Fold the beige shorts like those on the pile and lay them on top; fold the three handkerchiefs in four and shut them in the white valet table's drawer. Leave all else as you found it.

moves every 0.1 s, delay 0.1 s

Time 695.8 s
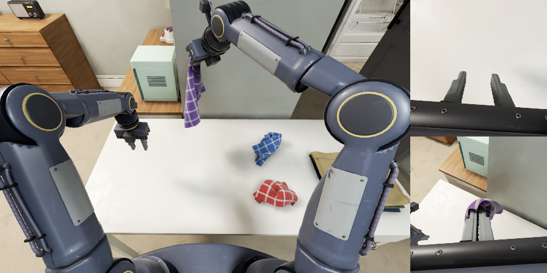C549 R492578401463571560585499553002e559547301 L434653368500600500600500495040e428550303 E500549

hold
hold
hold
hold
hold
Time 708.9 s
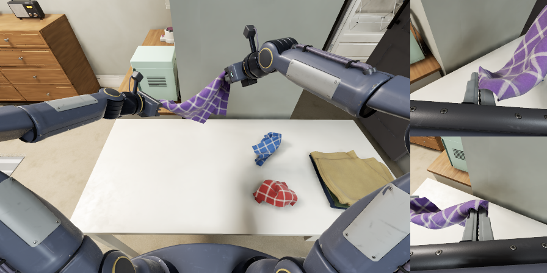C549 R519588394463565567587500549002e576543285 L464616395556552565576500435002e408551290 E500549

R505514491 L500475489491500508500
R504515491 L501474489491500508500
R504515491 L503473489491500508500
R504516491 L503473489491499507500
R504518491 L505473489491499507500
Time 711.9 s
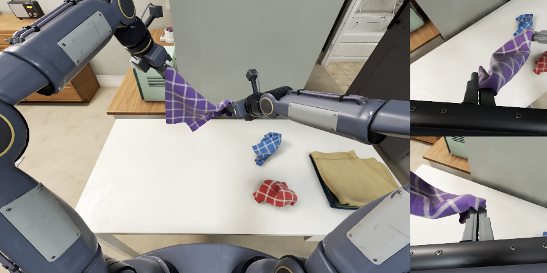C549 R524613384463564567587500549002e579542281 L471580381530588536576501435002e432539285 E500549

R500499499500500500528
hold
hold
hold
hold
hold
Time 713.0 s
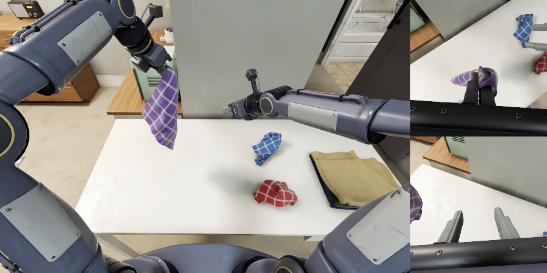C549 R523613384463565567587500549051e579542281 L471580381530588536576501435002e432539285 E500549

hold
hold
R505498494
R511497489
R513496486
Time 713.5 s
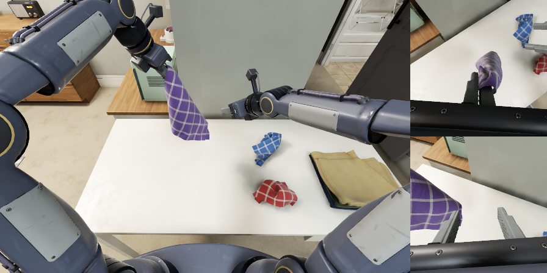C549 R524613383463565567587500549061e579542280 L471580381530588536576501435002e432539285 E500549

R512497485 L500499499
R509498486501499501500
R505498487
R501500487502497502500
R499501487504494503500
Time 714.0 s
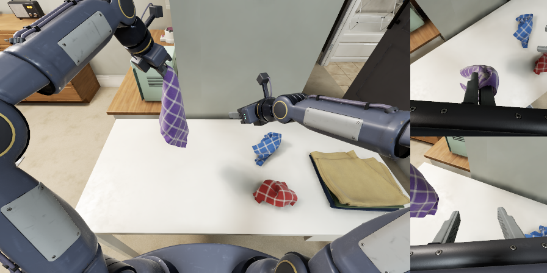C549 R529611376462564567587500549061e583541273 L471580381530588536576501435002e432539285 E500549

R499503488505493504500
R498503488505494505500
R496504488505494505500
R495506488505494504500
R493508489505493504500
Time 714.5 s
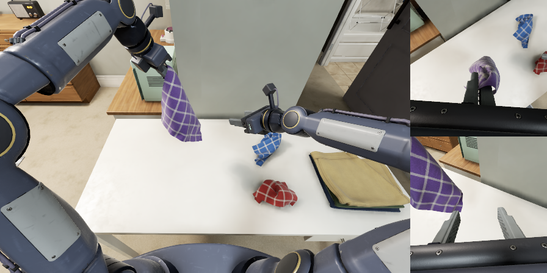C549 R528613370450555567581502558061e593546270 L471580381530588536576501435002e432539285 E500549

R492510489505493504500
R491512489506493504500
R489512489506494504500
R487513489505494505500
R485515489505494505500
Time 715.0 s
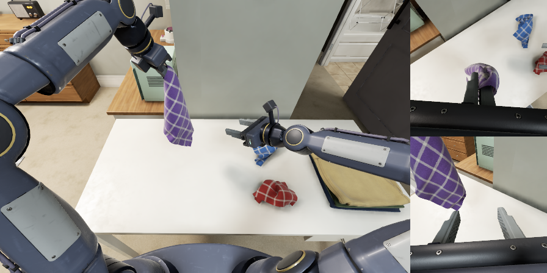C549 R524619365439544566573501568061e607558274 L471580381530588536576501435002e432539285 E500549

R483517489505493504500
R482518490505493504500
R486513492
R493505496501498501500
R498500498
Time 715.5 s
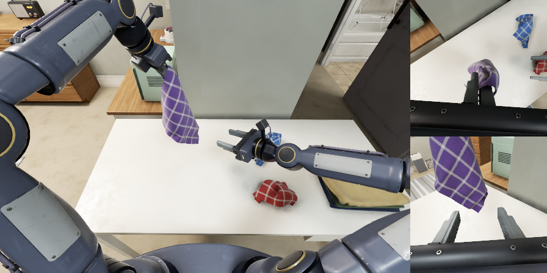C549 R516627360429535562566500575061e616574284 L471580381530588536576501435002e432539285 E500549

hold
hold
hold
hold
hold
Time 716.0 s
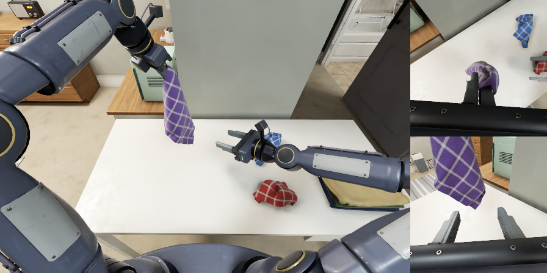C549 R515628360429534561565500576061e616575284 L471580381530588536576501435002e432539285 E500549

hold
hold
hold
hold
hold
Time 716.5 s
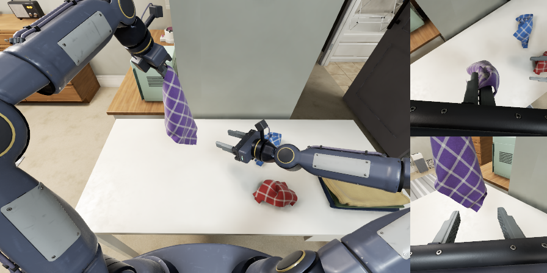C549 R515628360429534561565500576061e616575284 L471580381530588536576501435002e432539285 E500549

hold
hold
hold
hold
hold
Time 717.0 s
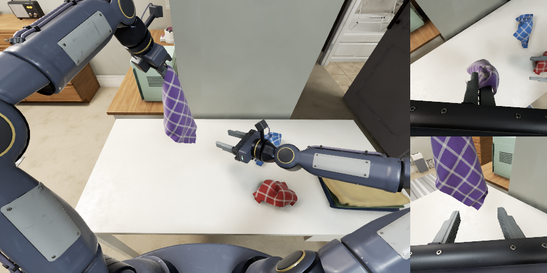C549 R515628360429534561565500576061e616575284 L471580381530588536576501435002e432539285 E500549

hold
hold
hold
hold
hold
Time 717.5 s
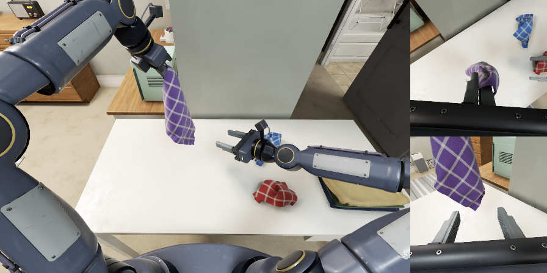C549 R515628360429534561565500576061e616575284 L471580381530588536576501435002e432539285 E500549

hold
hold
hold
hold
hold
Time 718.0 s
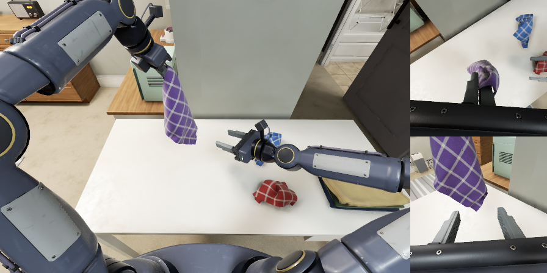C549 R515628360429534561565500576061e616575284 L471580381530588536576501435002e432539285 E500549

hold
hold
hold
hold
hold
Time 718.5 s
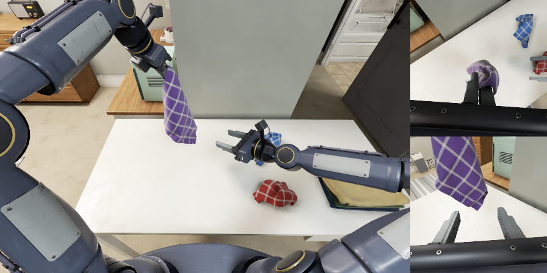C549 R515628360429534561565500576061e616575284 L471580381530588536576501435002e432539285 E500549

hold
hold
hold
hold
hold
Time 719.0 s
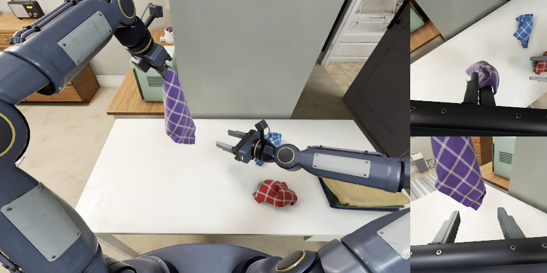C549 R515628360429534561565500576061e616575284 L471580381530588536576501435002e432539285 E500549

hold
L500500497498495500500
L500500495497489499500
L500500495497486499500
L500500494496486500500
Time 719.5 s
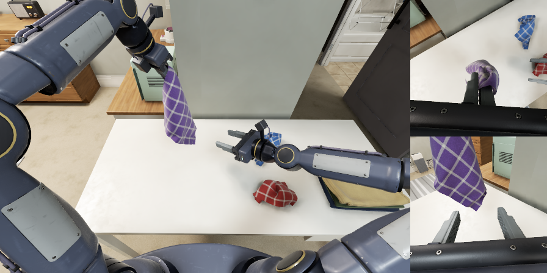C549 R515628360429534561565500576061e616575284 L471581381528589536581499441002e432539285 E500549

L500500494496486500500
L500500495496486500500
L499500495496485500500
L500500495496486500500
L500500494497486500500
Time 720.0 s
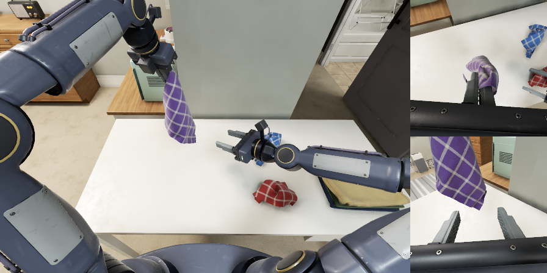C549 R515628360429534561565500576061e616575284 L471581378518591536593495465002e435538284 E500549

L499500494497486500500
L500500493496486500500
L500500494496486499500
L500501494496485499500
L500501494496486500500
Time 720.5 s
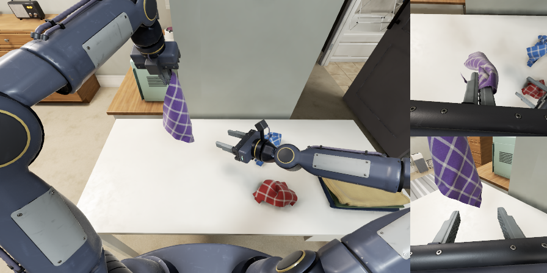C549 R515628360429534561565500576061e616575284 L472581376510594533599493490002e438537284 E500549

L500500494496486500500
L500500494497486500500
L500500493497486500500
L500500493496486500500
L500500494496486500500
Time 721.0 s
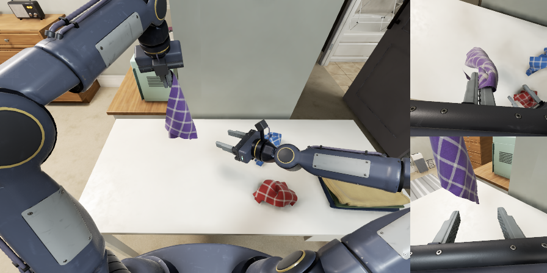C549 R515628360429534561565500576061e616575284 L472582373502596529598493516002e442537284 E500549

L500500494496486500500
L499500494497486500500
L500500493496486500500
L501500493496486500500
L500500494496485499500
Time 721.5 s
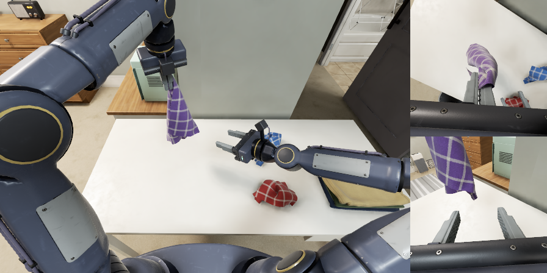C549 R515628360429534561565500576061e616575284 L472582371496597522592495539002e446538286 E500549

L500500494497485499500
L500501493497486500500
L501501492496486500500
L501500493496487500500
L500499496498492500500
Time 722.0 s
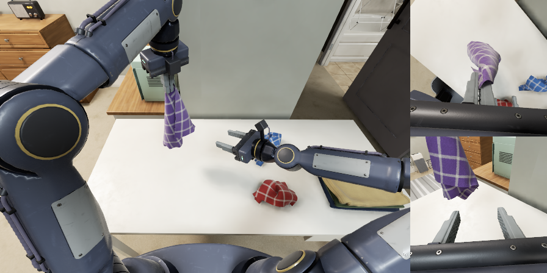C549 R515628360429534561565500576061e616575284 L473583368491599513577499564002e449539288 E500549

hold
hold
hold
hold
L498500499
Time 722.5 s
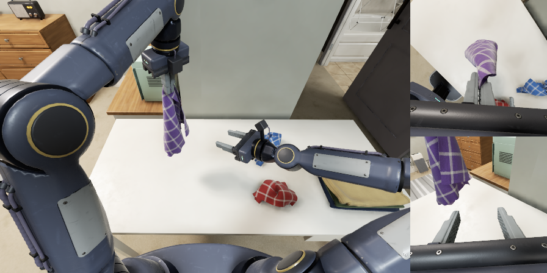C549 R515628360429534561565500576061e616575284 L473583367490599510572500569002e450539289 E500549

L497500498
hold
L498499499500499500500
hold
hold
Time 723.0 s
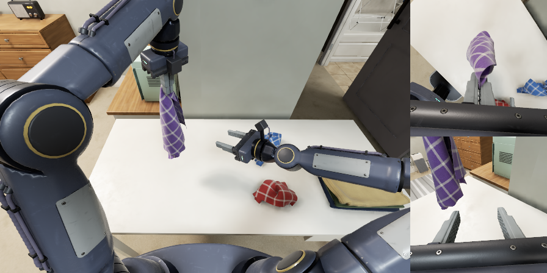C549 R515628360429534561565500576061e616575284 L473583367490599510572500569002e450539289 E500549

hold
hold
hold
hold
hold
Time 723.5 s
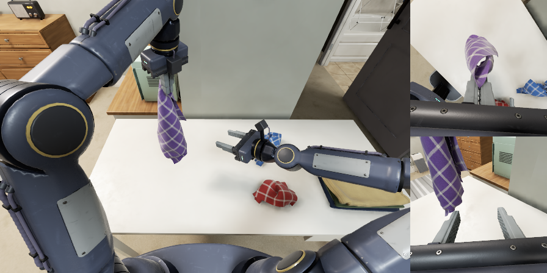C549 R515628360429534561565500576061e616575284 L473583367490599510572500569002e450539289 E500549

hold
hold
hold
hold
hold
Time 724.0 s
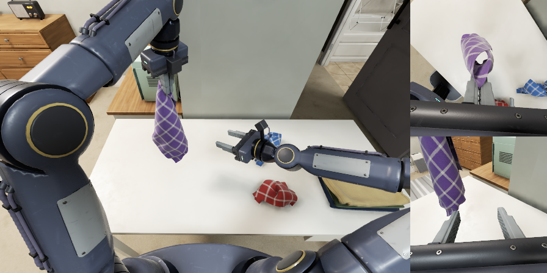C549 R515628360429534561565500576061e616575284 L473583367490599510572500569002e450539289 E500549

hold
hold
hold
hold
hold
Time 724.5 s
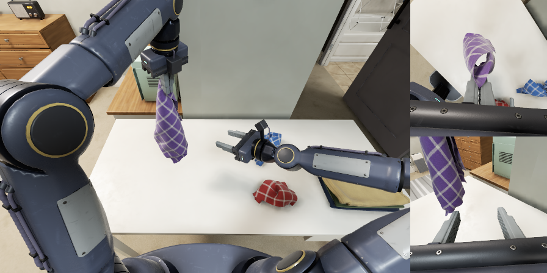C549 R515628360429534561565500576061e616575284 L473583367490599510572500569002e450539289 E500549

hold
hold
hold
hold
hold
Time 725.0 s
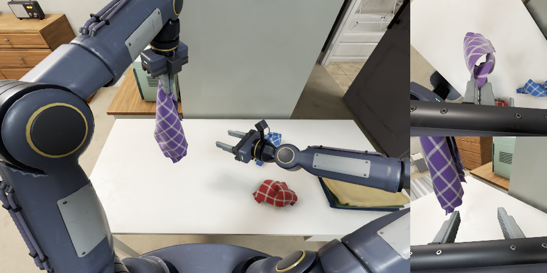C549 R515628360429534561565500576061e616575284 L473583367490599510572500569002e450539289 E500549

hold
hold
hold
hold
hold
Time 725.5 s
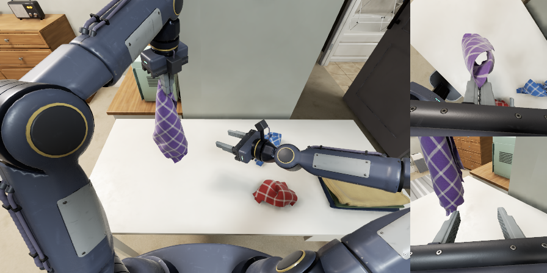C549 R515628360429534561565500576061e616575284 L473583367490599510572500569002e450539289 E500549

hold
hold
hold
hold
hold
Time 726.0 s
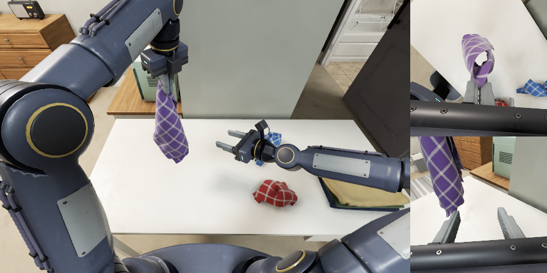C549 R515628360429534561565500576061e616575284 L473583367490599510572500569002e450539289 E500549

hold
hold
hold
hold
R490497498502502502495
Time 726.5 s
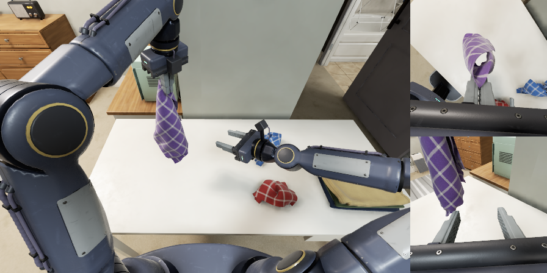C549 R515628360429534561565500576061e616575284 L473583367490599510572500569002e450539289 E500549

R480495498504503503491
R475495499504503504500
R477495501504503504486
R478495501504503504500
R478496502504503503496
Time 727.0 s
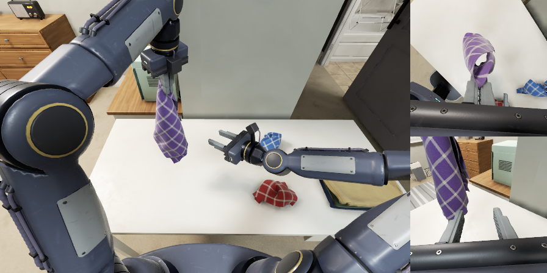C549 R507626360430527566568500573047e611574292 L473583367490599510572500569002e450539289 E500549

R479496503504503503500
R481496503503503504495
R482497504503503504500
R482498505504503504496
R482497505504503504500
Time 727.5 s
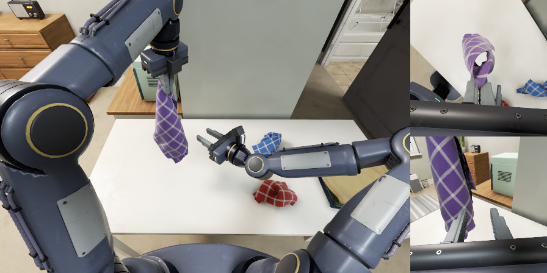C549 R496624363432518571572500569038e603576304 L473583367490599510572500569002e450539289 E500549

R483498506504503503500
R484498507503503502500e486513519
R485499508e487510515
R485499509
R486500511
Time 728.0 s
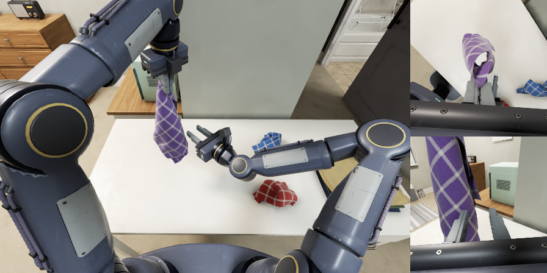C549 R488624367435511575575500566034e595582315 L473583367490599510572500569002e450539289 E500549

R486501513
R487502515
R487502517
R488503516
R493501509
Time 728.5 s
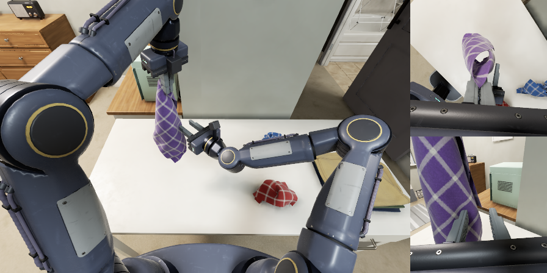C549 R481624375435511575575500566034e588584320 L473583367490599510572500569002e450539289 E500549

hold
hold
hold
hold
R500500500
